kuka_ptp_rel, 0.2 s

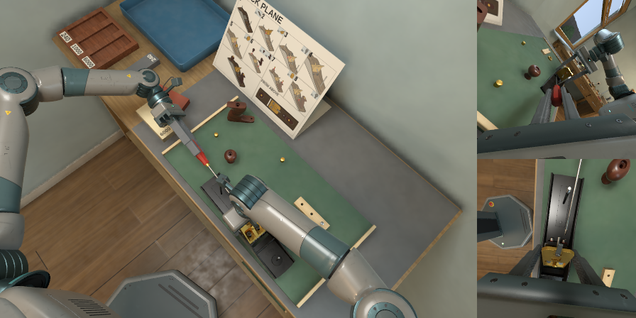R joints 105 32 -103 117 -81 80 9, 516 -114 49, 0 0 -100, 96 -27 0, 78. L joints 99 43 -124 84 3 65 -49, 601 125 92, -26 -92 -29, -51 -12 85, 24. Torso joints 620. Base. Camera 324 -221 1012, 32 23 -92, 57 -82 0

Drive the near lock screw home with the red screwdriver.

R: PTP_REL {A1 0.05, A2 0.00, A3 0.03, A4 0.00, A5 0.06, A6 0.03, A7 -0.01}
R: GRIP(67.8)
L: PTP_REL {A1 0.28, A2 -0.02, A3 -0.31, A4 0.45, A5 0.32, A6 -0.44, A7 19.08}
L: GRIP(0.2)
